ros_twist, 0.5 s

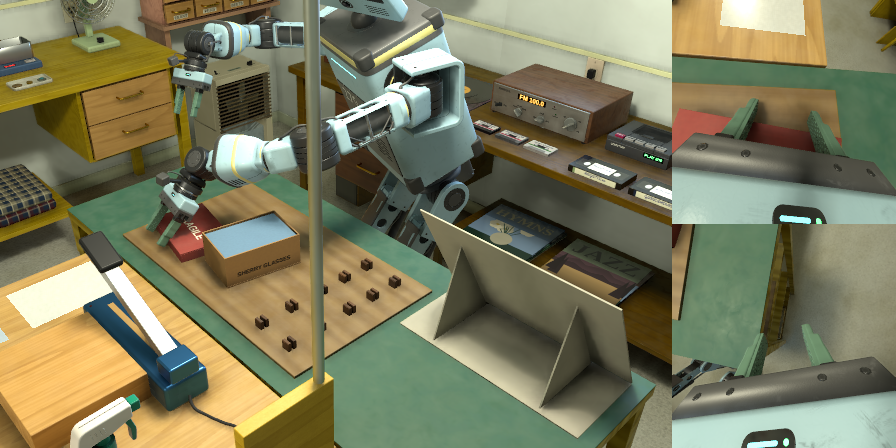R 532 -325 131, 38 33 -87, 66 -75 0, 50. L 722 163 31, 66 10 -74, 15 -99 0, 70. Base. Camera 874 1667 966, -33 -78 -53, -92 39 0

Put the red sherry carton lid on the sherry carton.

right_twist: {linear: {x: 0.000, y: 0.000, z: 0.000}, angular: {x: 0.00, y: 0.00, z: 0.00}}
right_gripper: {position: 0.050}
left_twist: {linear: {x: -0.127, y: -0.046, z: -0.001}, angular: {x: 0.01, y: 0.00, z: -0.19}}
left_gripper: {position: 0.070}
cmd_vel: {linear: {x: 0.000, y: 0.000}, angular: {z: 0.000}}
